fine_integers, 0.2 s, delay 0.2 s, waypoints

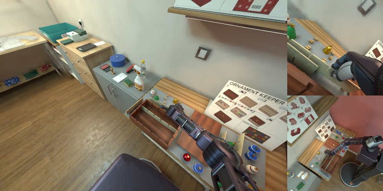R 544 111 67, 13 -1 -99, 99 -2 13, 0, tips 13 35 104, 21 44 106, 6 45 104, -8 34 51, -18 33 45. Base. Head 41 50. Camera 110 50 704, 48 41 -77, 65 -76 0
54354,11148,6682,21746,21234,1369,0,1278,3519,10401,2068,4359,10563,563,4504,10442,-811,3353,5053,-1773,3345,4540,0,0,0,7096,8811

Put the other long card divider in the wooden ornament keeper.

53047,8496,14141,21745,21229,1372,0,1861,7273,7830,1380,2267,9400,335,2799,9269,-815,3358,4945,-1744,3331,4523,8,-10,2,7097,8811
